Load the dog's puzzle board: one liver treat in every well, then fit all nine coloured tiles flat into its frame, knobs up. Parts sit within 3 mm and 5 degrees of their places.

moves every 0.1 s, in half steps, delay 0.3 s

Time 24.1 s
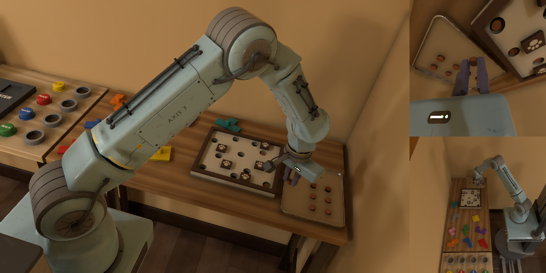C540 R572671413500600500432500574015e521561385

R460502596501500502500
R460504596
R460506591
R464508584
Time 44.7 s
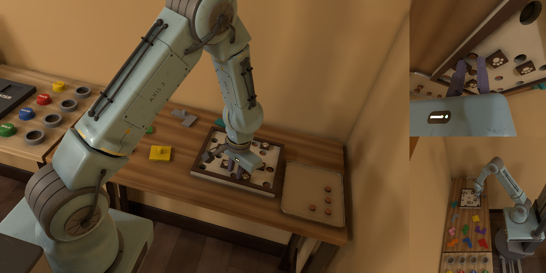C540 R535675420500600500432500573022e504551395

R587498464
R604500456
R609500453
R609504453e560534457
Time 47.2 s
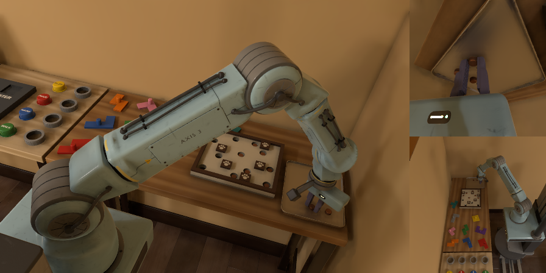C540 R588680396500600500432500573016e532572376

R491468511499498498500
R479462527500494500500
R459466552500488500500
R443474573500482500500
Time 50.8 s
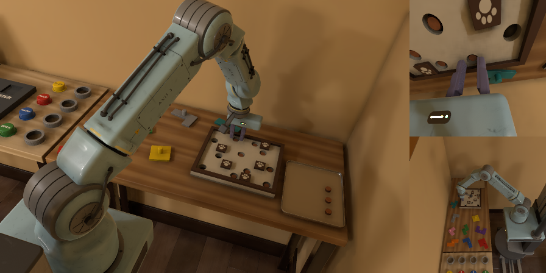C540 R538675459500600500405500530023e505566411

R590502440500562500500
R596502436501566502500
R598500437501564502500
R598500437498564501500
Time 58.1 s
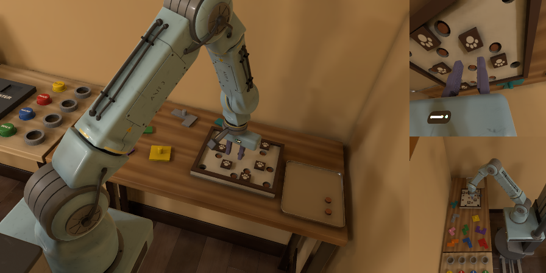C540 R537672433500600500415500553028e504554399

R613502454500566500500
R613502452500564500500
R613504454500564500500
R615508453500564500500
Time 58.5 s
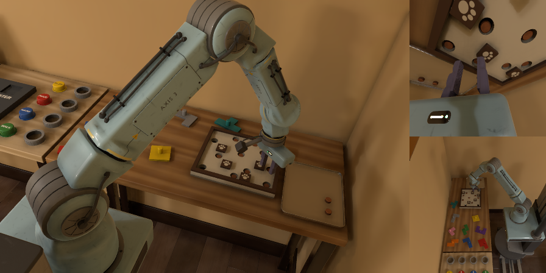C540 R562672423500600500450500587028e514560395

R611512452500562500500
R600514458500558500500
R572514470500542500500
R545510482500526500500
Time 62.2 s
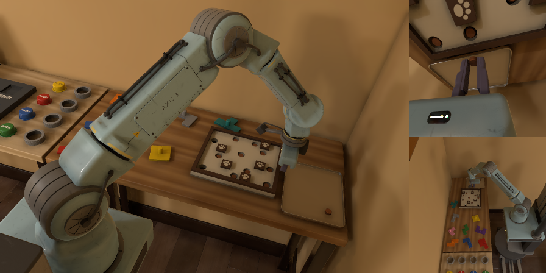C540 R573671425500600500530499595015e512566404

R400500565498500501500
R402504565
R406506563
R415508557
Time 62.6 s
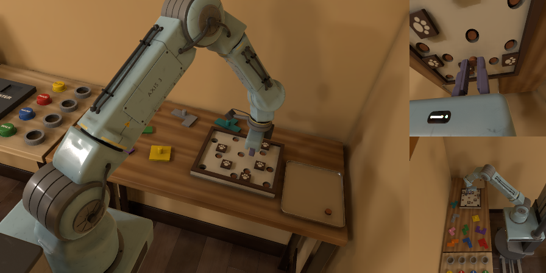C540 R549671441500600501530499595015e498561412

R437506542
R462506526
R484502511
R495500504
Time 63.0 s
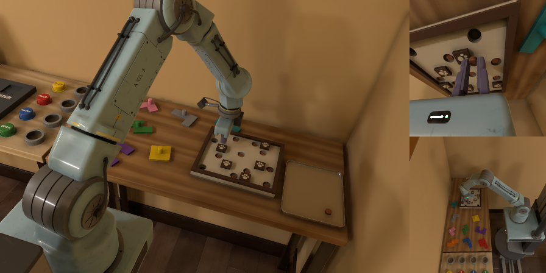C540 R531672453500600500530500595015e485561420

hold
hold
R502510499
R502520499
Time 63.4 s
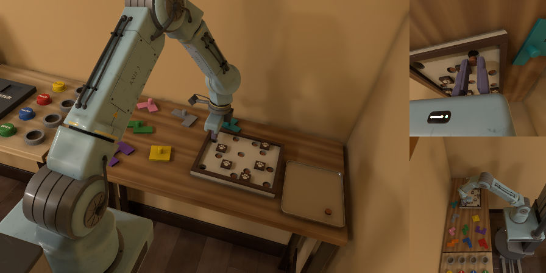C540 R524673458500600500530500595015e481561422

R501522502
R501514502
R500506500
R500504500500500500510
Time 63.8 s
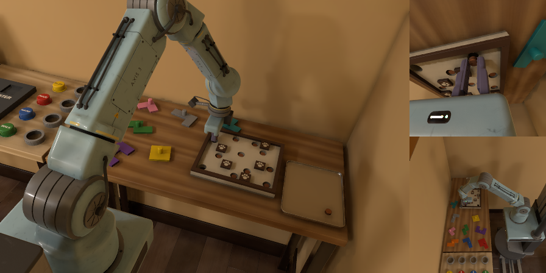C540 R524675458500600500530500595015e482562423

R500502500500500500507
hold
hold
R500498500
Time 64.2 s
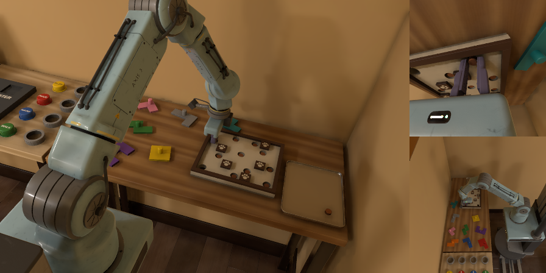C540 R524677458500600500530500595017e483564424

R501490502
R502480501500500500506
R514474492
R529476477
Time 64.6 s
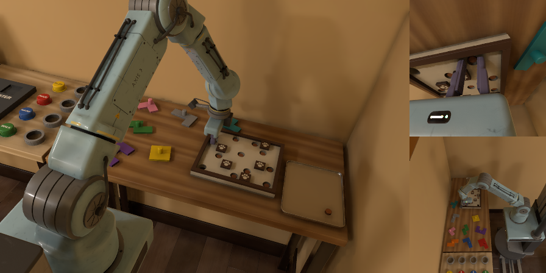C540 R524677458500600500530500595022e483564424

R553486455
R577496437e561494461
R591500427e570498456
R594500424
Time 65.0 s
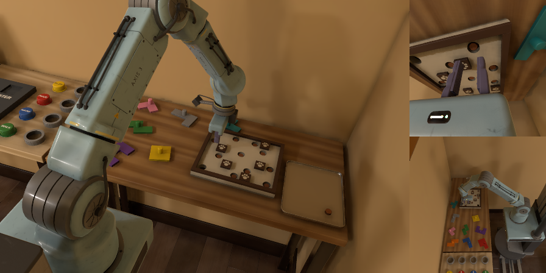C540 R527672456500600500530500595028e483561421

R594500424
R596500421
R596500421
R596500423
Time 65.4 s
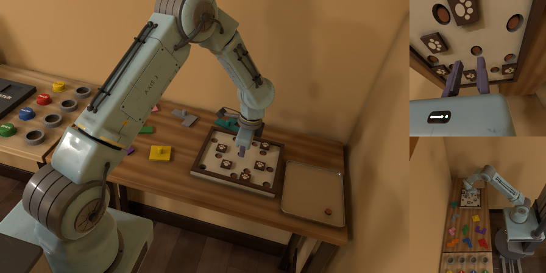C540 R545671441500600500530500595028e497560412

R596500421
R594500424502498499500
R596504423
R596510423
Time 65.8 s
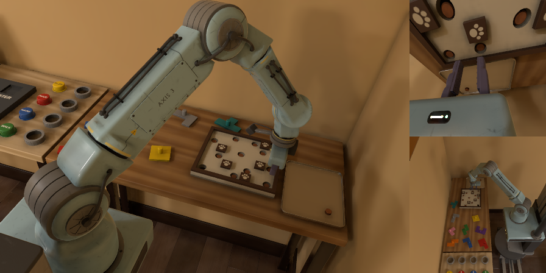C540 R568671422500600500530500595028e511563403

R592514424
R584514431
R562512448
R538510468
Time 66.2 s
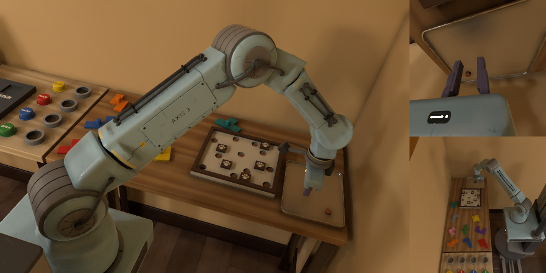C540 R586672407500600500529500596028e524570392

R517506487
hold
hold
hold
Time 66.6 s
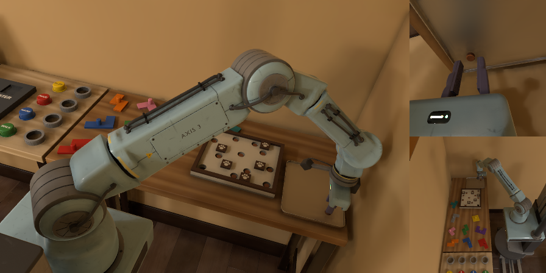C540 R600675395499600500529500596028e533578385

R499512498
R498524494
R498524494
R499516498
R500510500
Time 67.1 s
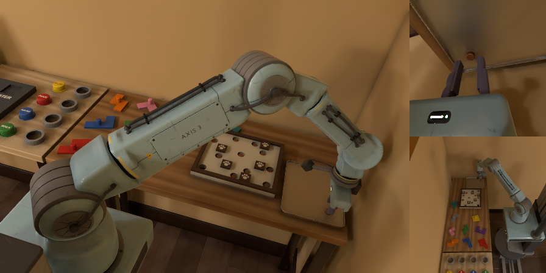C540 R600676395500600500529500596028e533579384

R500506500500502500485
hold
hold
hold
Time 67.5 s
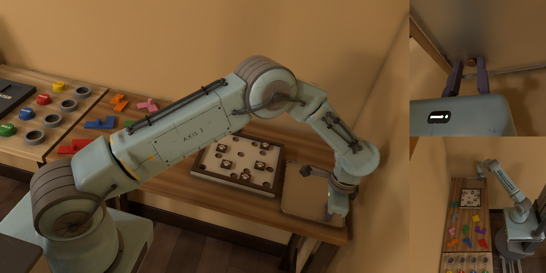C540 R600680394500600500529500596028e534581384

R500500500500500500494
hold
R500498500
R500490500
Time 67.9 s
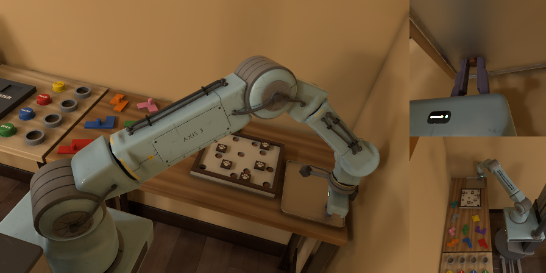C540 R600680394500600500530500596015e534581384

R496478501500498500500
R485468506500496500500
R469462514500492500500
R438464525500484500500
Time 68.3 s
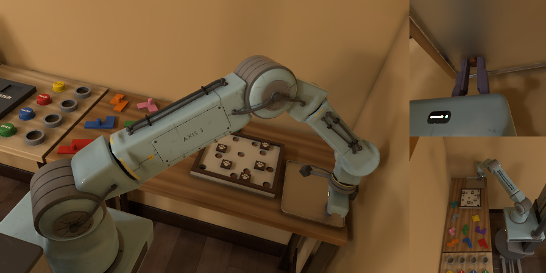C540 R600679394500600500530500596014e534580384

R410472533500476500500
R395484540500472500500
R392494543500472500500
R390500543498472501500
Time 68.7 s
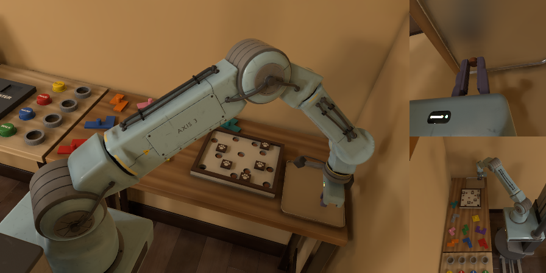C540 R595673396500600500525500597014e528571385

R389500541498472501500
R389500541500472500500
R391498541500472500500
R391500541500472500500
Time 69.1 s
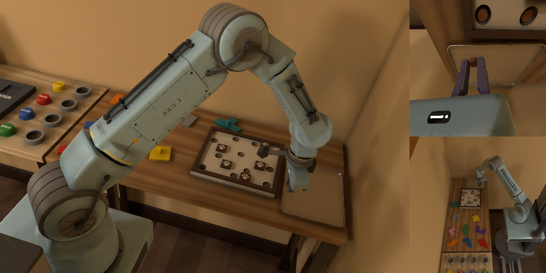C540 R570670406500600500503500600014e516559390

R391500541500472500500
R391502541500472500500
R393504540500472500500
R396506537500472500500
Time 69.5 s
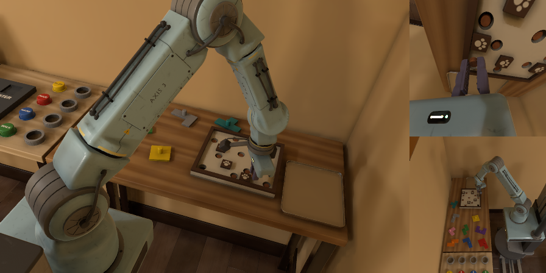C540 R546670415500600500482500598014e505551394

R406506534500476500500
R430506525501482502500
R457504517501488502500
R481502508
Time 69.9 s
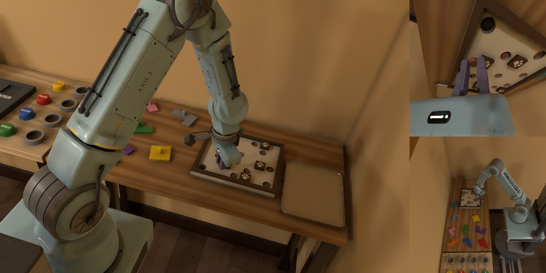C540 R523671424501600500461500592014e493547400

hold
hold
hold
hold
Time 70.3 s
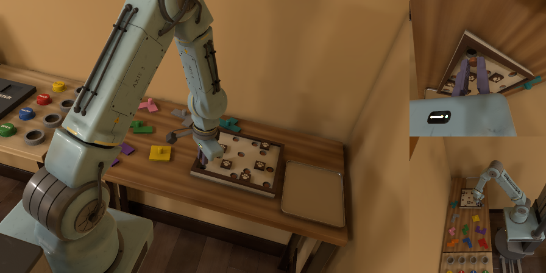C540 R512672428500600501453499588014e488547403

R501508496
R502514491
R502514493
R501510498
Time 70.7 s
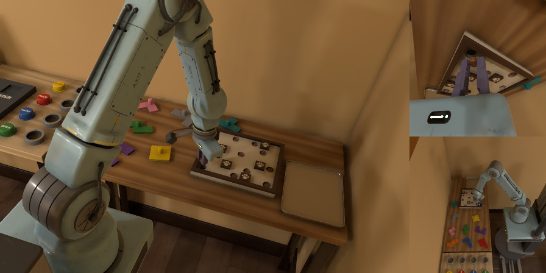C540 R512672428500600501453499588014e488547403

hold
R501502502500500500510
R500502500500500500507
hold
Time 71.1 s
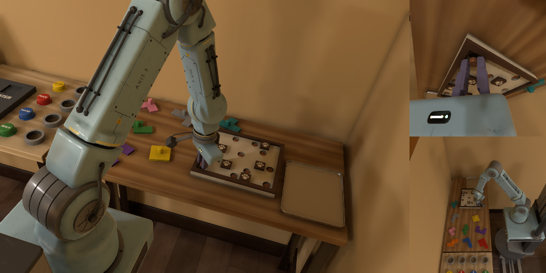C540 R513675427500600501453499588014e490548403

R500500500
hold
R499492502
R499486504500500500506
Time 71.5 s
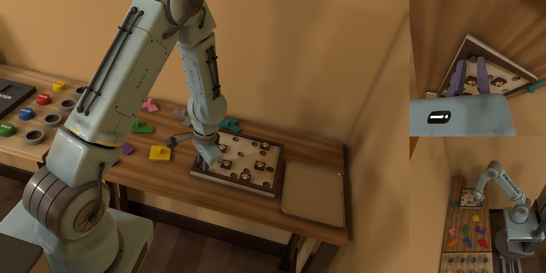C540 R513675427500600500453499588022e490548404

R504484513
R510486528
R521492556
R530498579
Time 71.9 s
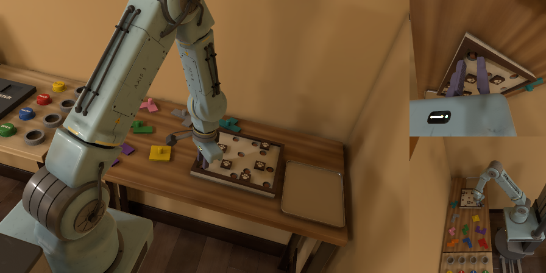C540 R513673428500600501453499588025e489547403

R536502592
R537500595
R537500597
R537500597
